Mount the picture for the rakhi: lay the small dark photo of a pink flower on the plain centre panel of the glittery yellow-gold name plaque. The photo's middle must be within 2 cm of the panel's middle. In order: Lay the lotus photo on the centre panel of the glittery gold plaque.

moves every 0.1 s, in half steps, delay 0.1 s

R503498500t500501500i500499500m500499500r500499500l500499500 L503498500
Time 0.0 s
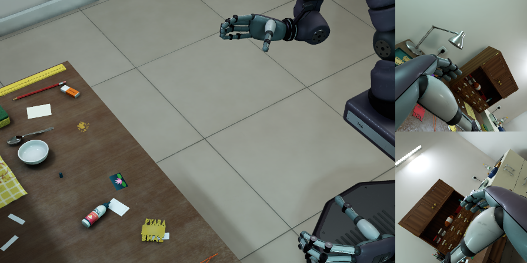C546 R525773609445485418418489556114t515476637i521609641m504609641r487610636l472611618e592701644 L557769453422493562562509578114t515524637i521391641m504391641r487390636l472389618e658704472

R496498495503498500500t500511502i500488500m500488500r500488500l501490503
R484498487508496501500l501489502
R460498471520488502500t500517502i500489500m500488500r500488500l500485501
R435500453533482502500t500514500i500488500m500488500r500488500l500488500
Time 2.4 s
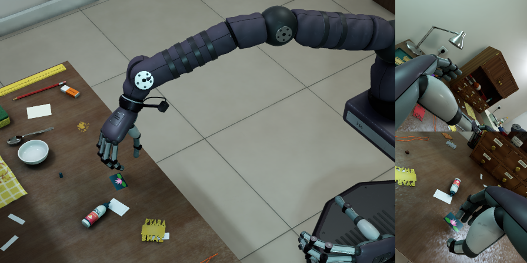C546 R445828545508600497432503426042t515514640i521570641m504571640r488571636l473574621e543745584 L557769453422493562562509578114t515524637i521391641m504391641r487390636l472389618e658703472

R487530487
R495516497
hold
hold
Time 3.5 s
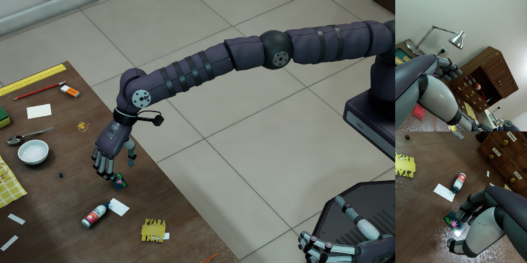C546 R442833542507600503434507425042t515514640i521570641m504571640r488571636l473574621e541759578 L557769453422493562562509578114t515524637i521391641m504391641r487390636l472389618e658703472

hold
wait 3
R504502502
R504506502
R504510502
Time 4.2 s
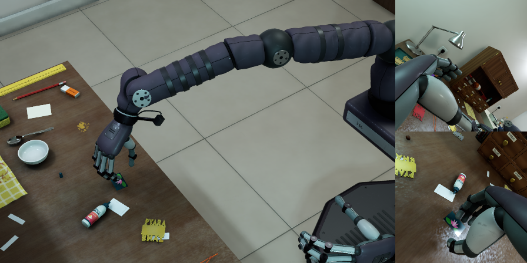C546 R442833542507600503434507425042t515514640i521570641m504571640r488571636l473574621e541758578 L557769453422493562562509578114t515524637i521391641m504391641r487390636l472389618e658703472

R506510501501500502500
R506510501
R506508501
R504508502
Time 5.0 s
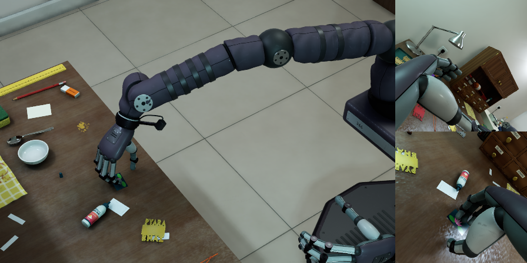C546 R443837543506600504434507425042t515514640i521570641m504571640r488571636l473574621e541758578 L558769453422493562562509578114t515524637i521391641m504391641r487390636l472389618e658703472

R503512500
R504498502
R504496502m500500501
hold
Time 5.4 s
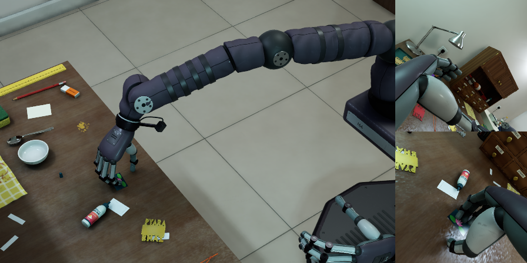C546 R443838542505600503434506425041t515514640i521569640m504570640r488571636l473574621e541759578 L558769453422493562562509578114t515524637i521391641m504391641r487390636l472389618e658703472

Ri500501501
hold
hold
R503502500502508499500
R506504498500518497500i500501500
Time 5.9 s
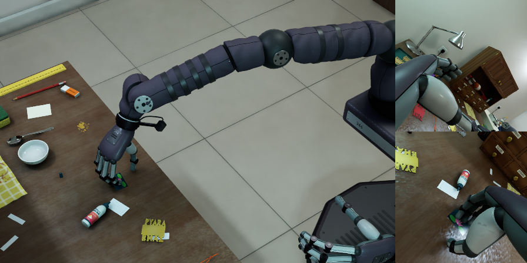C546 R443838542506600504434507425042t515514640i521570641m504570641r488571636l473574621e541758578 L557769453422493562562509578114t515524637i521391641m504391641r487390636l472389618e658703472

R509504495500534497500
R511504494500546500500
R516504494500554500500
R522504498500558500500i500502500m500501500
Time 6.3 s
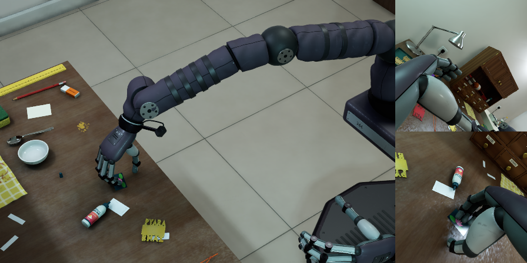C546 R444838541507600502421507439041t515514640i521569640m504570640r488571636l473574621e543753575 L558769453422493562562509578114t515524637i521391641m504391641r487390636l472389618e658703472

R532504507502558499500
R541504515502558499500i500502500
R550504523502558499500
R556502529502558499500i500500501
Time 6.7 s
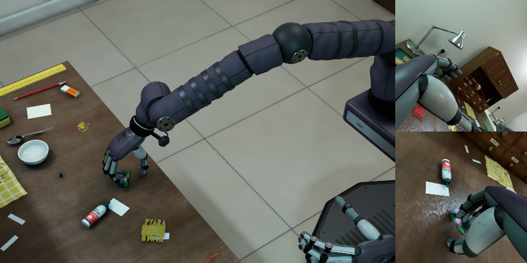C546 R449838542508600500405507468043t515514640i521572640m504571640r488571636l473574621e549744566 L558769453422493562562509578114t515524637i521391641m504391641r487390636l472389618e658703472

R558502532502548499500
R559502537502538499500
R559502540i500499500
R559504542501512502500
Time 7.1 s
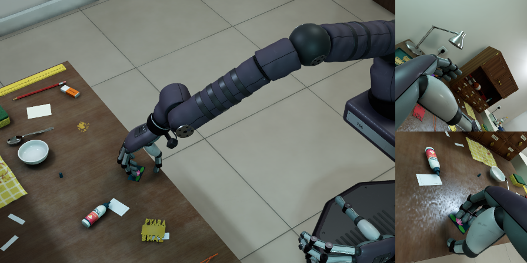C546 R457838547507600498400507494043t515514640i521572641m504571640r488571636l473574621e558738556 L558769453422493562562509578114t515524637i521391641m504391641r487390636l472389618e658703472

R554506541502504509500i500498500
R551508533500502518500
R546512524501500533500m500499500
R541514518501500546500
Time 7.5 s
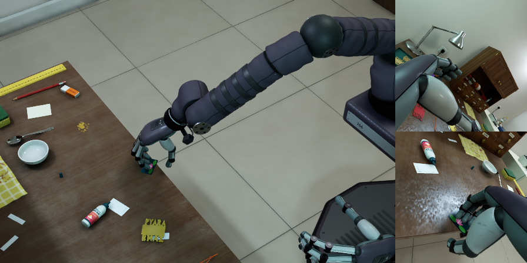C546 R465839552500600497400499497042t515514640i521571641m504571640r488571636l473574621e564730554 L558769453422493562562509578114t515524637i521391641m504391641r487390636l472389618e658703472

R532514510502502556500
R523512509501500561500e524520460
R516512510500492565500e499530477
R512512511497482565500e476542494
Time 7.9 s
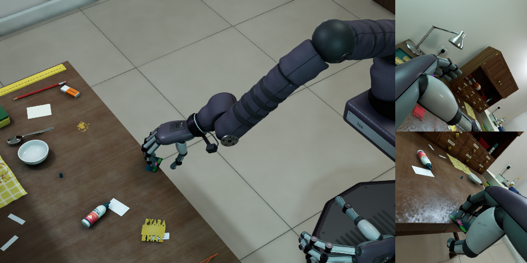C546 R468841554468595498405468497041t515514640i521570641m504570640r488571636l473574621e570729548 L558769453422493562562509578114t515524637i521391641m504391641r487390636l472389618e658703472

R508512516494466562500e452558508
R506514516490452557500e436578520
R503514519487442550500e426592530
R501516517483438542500
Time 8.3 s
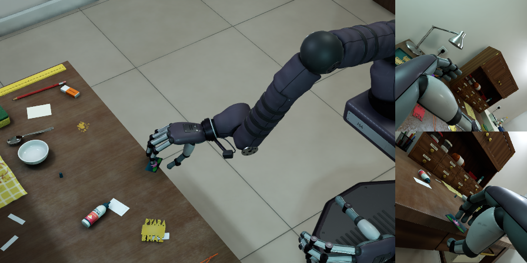C546 R467842556439578487424437482041t515514640i521570641m504570640r488571636l473574621e565737548 L558769453422493562562509578114t515524637i521391641m504391641r487390636l472389618e658703472

R500514518483438533500
R497510518485436523500
R494506518489436515500
R494502518492438506500
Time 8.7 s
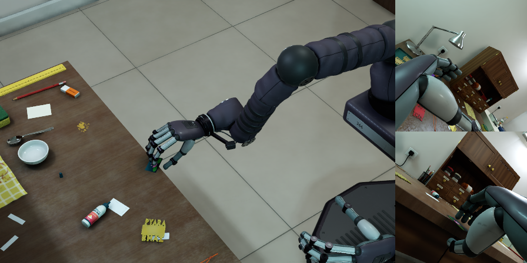C546 R466843557436564458447423464041t515514640i521570641m504570640r488571636l473574621e553753555 L558769453422493562562509578114t515524637i521391641m504391641r487390636l472389618e658703472

R494502515496448501500e466556544
R497500513497460500500
R498500507499476498500
R499498506500488500500
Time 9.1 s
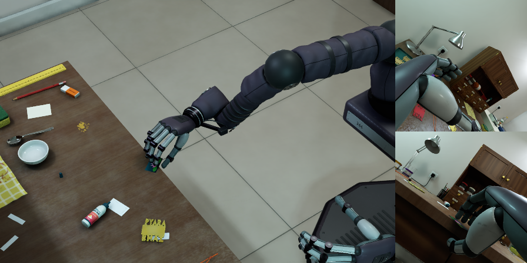C546 R466844558449562440460422453041t515514640i521570641m504570640r488571636l473574621e547763563 L558769453422493562562509578114t515524637i521391641m504391641r487390636l472389618e658703472

hold
hold
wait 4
R499496498
hold
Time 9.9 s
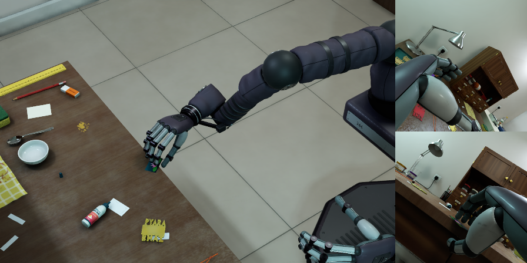C546 R466844559451562439461422451041t515514640i521570641m504570640r488571636l473574621e546764564 L557769453422493562562509578114t515524637i521391641m504391641r487390636l472389618e658703472

hold
hold
hold
R497496503498500501500t500505500i500494500m500495500r500495500l500495500
R491490502
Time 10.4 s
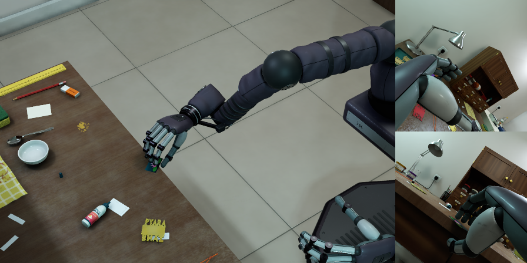C546 R465843559451562439461422451041t515514640i521570641m504570640r488571636l473574621e546764564 L558769453422493562562509578114t515524637i521391641m504391641r487390636l472389618e658703472

R490484501t500505500i500494500m500495500r500495500l500495500
R492476496498500501500t500505500i500494500m500495500r500495500l500495500
R497474497i500494500m500495500r500495500l500495500
R502474499t499504500i500494500m500495500r500495500l500495500
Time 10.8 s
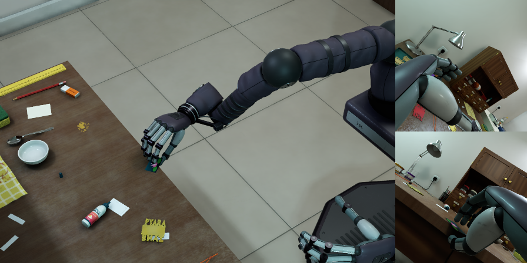C546 R464841558451561438462421452027t516520640i521561641m504563640r488564636l473567621e545763565 L557769453422493562562509578114t515524637i521391641m504391641r487390636l472389618e658703472

R504476502t499505500i500494500m500495500r500495500l500495500
R504480505t500505500i500494500m500495500r500495500l500495500
R504484505t500505500i500494500m500495500r500495500l500495500
R504486505t500505500i500494500m500495500r500495500l500495500
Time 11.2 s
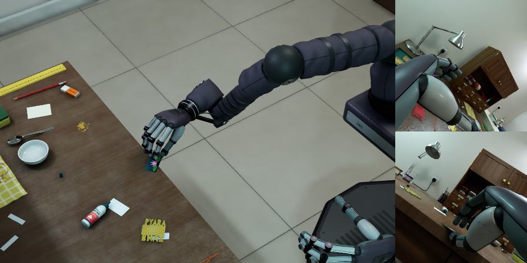C546 R464837559451561438462421452014t515526640i521554641m504557640r488557636l473561621e546760565 L558769453422493562562509578114t515524637i521391641m504391641r487390636l472389618e658703472

R504488502t500505500i500494500m500495500r500495500l500495500
R503490500t500506500i500494500m500495500r500495500l500495500
R502488499t500506500i500494500m500495500r500495500l500495500
R497484497t500506499i500494499m500495500r500495500l500495500
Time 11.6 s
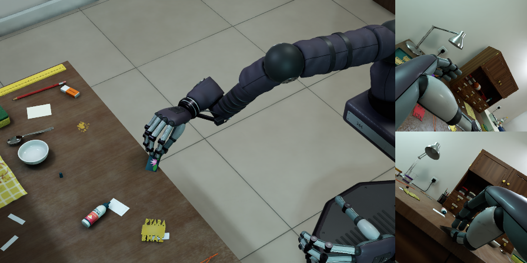C546 R464836559451561438462421452001t515532640i521546641m504550640r487551636l473554621e546759564 L558769453422493562562509578114t515524637i521391641m504391641r487390636l472389618e658703472

R494472492t500506499m500495500r500495500l500495500
R490460488t500507499m500495500r500495500l500495500
R489454483t500503499i499497499m500494500r500495500l500495500e511476488
R487456482t500506498i499495498m500499499l500496500
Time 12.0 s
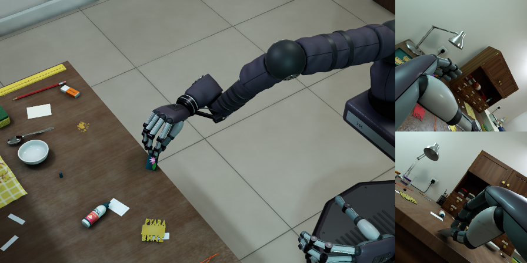C546 R463831557451561438462421452000t515533641i522545642m504546641r487545636l473548621e547756564 L557769453422493562562509578114t515524637i521391641m504391641r487390636l472389618e658703472

R490470485t500507498m500499499
R495482494
Rm500499499
hold
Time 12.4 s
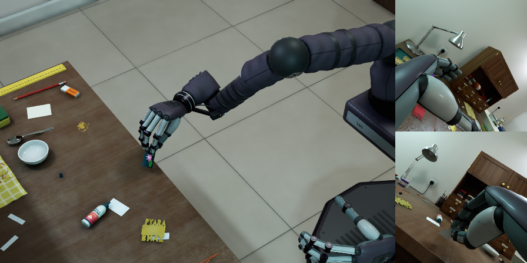C546 R461827555451561438462421452000t515533640i522545642m504545641r487542636l473545621e549753562 L557769453422493562562509578114t515524637i521391641m504391641r487390636l472389618e658703472

hold
hold
R501494492502504499500
R502490480505510496500
R505482456509520492500
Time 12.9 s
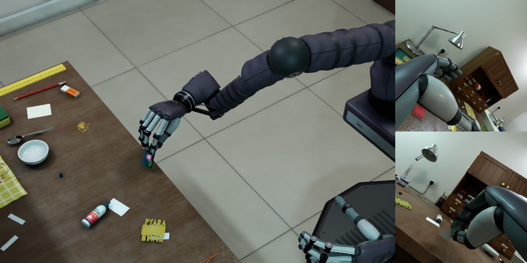C546 R461826555451562438461421452000t515533640i522545642m504545641r487542636l473545621e549752562 L557769453422493562562509578114t515524637i521391641m504391641r487390636l472389618e658703472

R507478437514530488500
R509474417516538484500
R510476409516542484500e592432423
R510478403511542485500e597448422
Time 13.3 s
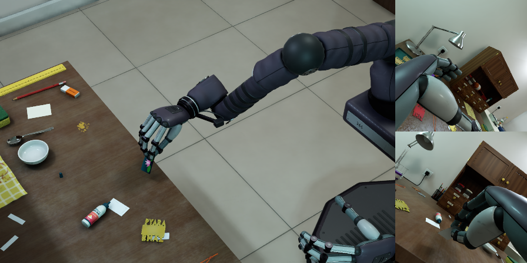C546 R461824546446568450450427454000t515533640i522545642m504545641r487542636l473545621e558743554 L558769453422493562562509578114t515524637i521391641m504391641r487390636l472389618e658703472

R511482397510544487500e598468421
R510488393507546489500e601488418
R512492389505546493500e603512414
R513498393502546499500e604546409
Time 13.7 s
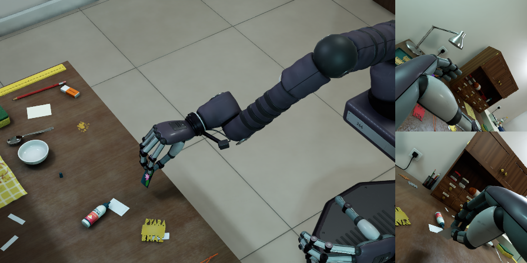C546 R462821530442575468434434464000t515533640i522545642m504545641r487542636l473545621e574735541 L558769453422493562562509578114t515524637i521391641m504391641r487390636l472389618e658703472

R512502399500546503500e610586401
R514506413497540505500e602608410
R511508429498532507500
R510508443498526510500
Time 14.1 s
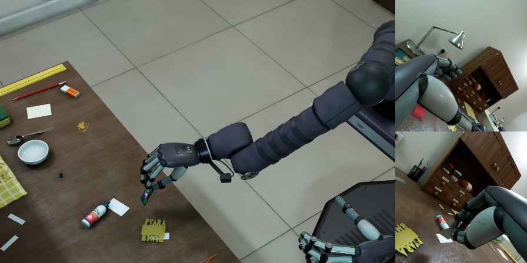C546 R463821515435575485427434482000t515533640i522545642m504545640r487542636l473545621e591745526 L558769453422493562562509578114t515524637i521391641m504391641r487390636l472389618e658703472

R508508447498522510500e541578468
R508512447499524511500e515540487
R506518448499526511500
R506522454501528510500
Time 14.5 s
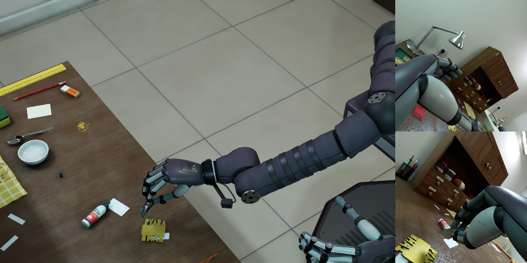C546 R464822506430571494430429494000t515533640i522545642m504545640r487542636l473545621e600759519 L558769453422493562562509578114t515524637i521391641m504391641r487390636l472389618e658703472

R506524464501522507500
R507526474500514503500
R508534485
R512536495500502500500
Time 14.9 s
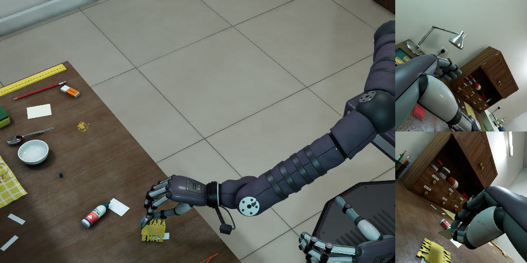C546 R465826499426567503433426502000t515533640i522545642m504545640r487542636l473545621e595759521 L558769453422493562562509578114t515524637i521391641m504391641r487390636l472389618e658703472

R516536500
R520530502
R518522500
R514514501
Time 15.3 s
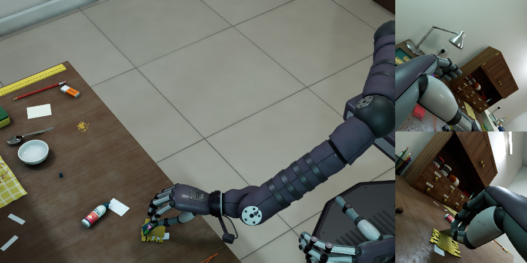C546 R467832498426567504433426503000t515533640i522545642m504545640r487542636l473545621e595762520 L558769453422493562562509578114t515524637i521391641m504391641r487390636l472389618e658703472

hold
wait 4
R501498504
hold
hold
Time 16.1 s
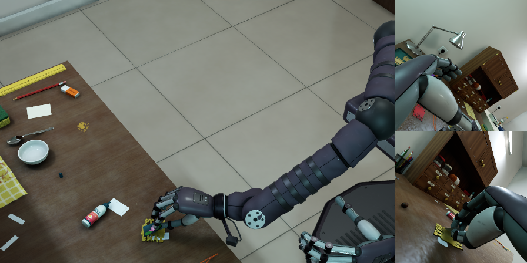C546 R469834498426567504433426503000t515533640i522545642m504545640r487542636l473545621e596763520 L558769453422493562562509578114t515524637i521391641m504391641r487390636l472389618e658703472

hold
R503496503t500505499i499497499m500500499r500502500l500501500
R505494503t500499499i500505499m500507500r499509500l500507500
R513490503t500491499i500515500m500513500r500514500l499519501
R520488502t500488499i499518500m500516500r500518501l500516500
R530484501499502496500t500489500i499513499r501512500l501509499
